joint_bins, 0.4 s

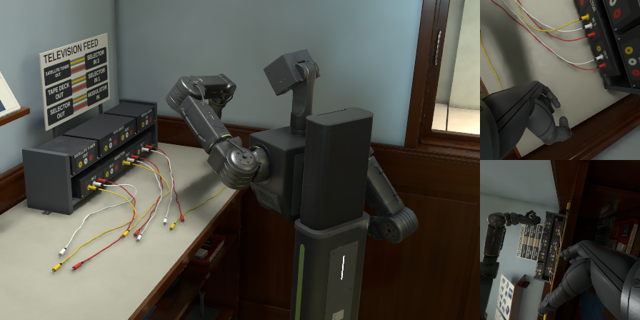R joints -49 10 7 127 131 -57 1, 244 -116 -5, 2 86 50, 98 8 -18, 81, tips 13 -11 103, 18 89 104, 4 90 105, -10 90 102, -23 87 86. L joints 122 7 -113 80 -84 68 35, 618 -32 178, 82 -36 -45, 26 -47 84, 11, tips 14 -23 91, 14 -56 91, 6 -36 62, -8 -34 55, -18 -33 50. Torso joints 561. Base. Camera -1281 1216 892, 75 -56 -36, -59 -81 3

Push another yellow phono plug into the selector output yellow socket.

129 128 127 128 127 129 129 255 128 128 128 128 128 128 128 128 128 128 128 128 128 128 128 127 128 128 126 128 127 126 34 128 128 128 128 128 128 128 128 128 128 128 128 128 128 128 128 102 113 98
